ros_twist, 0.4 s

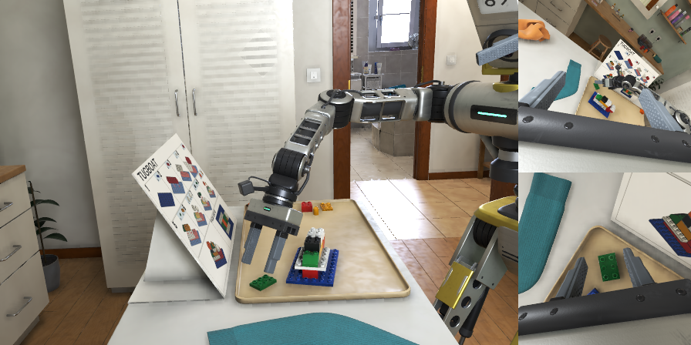R 651 -54 858, 46 20 -87, 39 -92 -1, 54. L 360 232 1216, 84 -41 -36, -25 -87 42, 110. Base. Camera 935 713 1263, -35 -90 -26, -93 37 -5

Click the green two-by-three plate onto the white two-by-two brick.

right_twist: {linear: {x: -0.002, y: -0.001, z: -0.071}, angular: {x: 0.00, y: 0.00, z: 0.00}}
right_gripper: {position: 0.054}
left_twist: {linear: {x: 0.000, y: 0.000, z: 0.000}, angular: {x: 0.00, y: 0.00, z: 0.00}}
left_gripper: {position: 0.110}
cmd_vel: {linear: {x: 0.000, y: 0.000}, angular: {z: 0.000}}
